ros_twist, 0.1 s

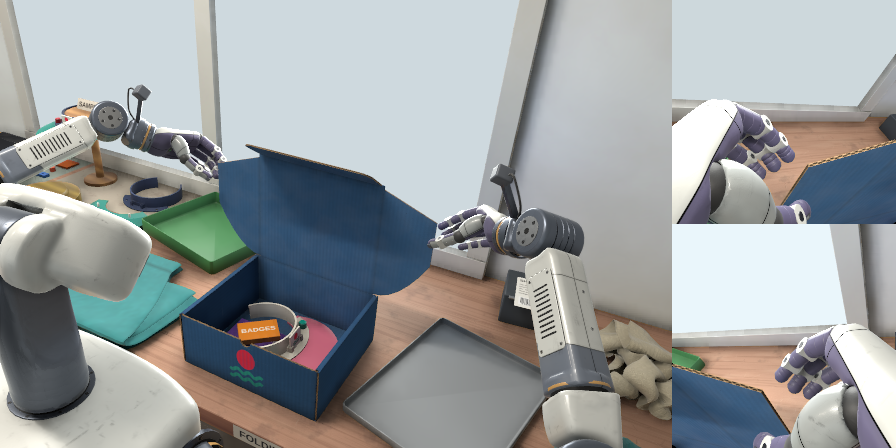R 628 -242 286, 1 82 -57, 100 -1 0, 45, tips 15 16 125, 21 77 126, 4 75 126, -12 76 122, -27 77 109. L 633 254 286, 0 -82 -57, -100 0 0, 34, tips 15 -23 124, 21 -72 125, 4 -72 125, -13 -71 122, -28 -72 109. Camera -184 -413 739, 80 37 -48, 45 -89 6

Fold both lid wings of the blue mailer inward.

right_twist: {linear: {x: 0.008, y: 0.081, z: 0.002}, angular: {x: 0.00, y: 0.00, z: 0.00}}
right_gripper: {position: 0.027}
right_thumb: {thumb_x: 0.000, thumb_y: 0.034, thumb_z: 0.000}
right_index: {index_x: 0.000, index_y: -0.010, index_z: 0.000}
right_middle: {middle_x: 0.000, middle_y: 0.029, middle_z: -0.001}
right_ring: {ring_x: 0.000, ring_y: 0.032, ring_z: -0.003}
right_little: {little_x: 0.000, little_y: 0.030, little_z: -0.004}
left_twist: {linear: {x: 0.003, y: -0.078, z: 0.002}, angular: {x: 0.00, y: 0.00, z: 0.00}}
left_gripper: {position: 0.025}
left_thumb: {thumb_x: 0.000, thumb_y: 0.000, thumb_z: 0.000}
left_index: {index_x: 0.000, index_y: -0.017, index_z: -0.001}
left_middle: {middle_x: 0.000, middle_y: -0.016, middle_z: 0.006}
left_ring: {ring_x: 0.000, ring_y: 0.000, ring_z: 0.000}
left_little: {little_x: 0.000, little_y: 0.000, little_z: 0.000}
